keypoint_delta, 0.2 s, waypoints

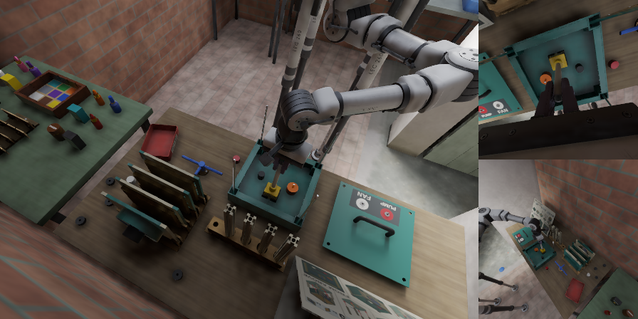R 132 560 339, 1 100 0, -86 0 52, 13. Base. Camera 748, 3 84 54, 100 -3 0

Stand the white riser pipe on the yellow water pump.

R500509500496501503504501498 B500500500
